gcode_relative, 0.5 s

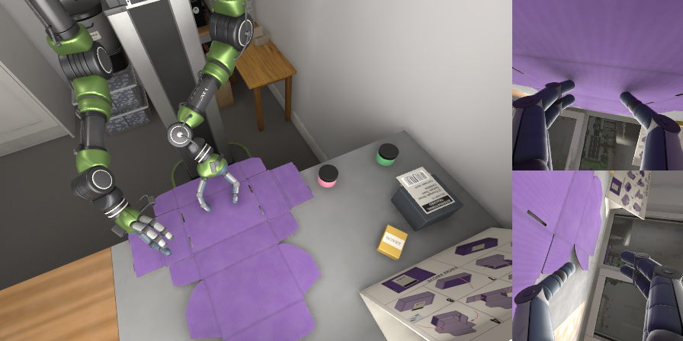R 532 -185 99, 80 55 -25, 9 31 95, 65, tips 0 -42 146, 12 41 147, -12 41 147. L 436 -15 27, 70 -14 -70, 9 99 -11, 66, tips 0 42 146, 12 -41 147, -12 -41 147. Base. Camera 847 -5 753, -54 15 -83, 38 92 -8

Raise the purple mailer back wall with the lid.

T1 G91 G1 X100.0 Y-20.2 Z-31.8 A1.1 B10.4 C8.1 S65.9
T2 G91 G1 X0.1 Y-0.2 Z-7.0
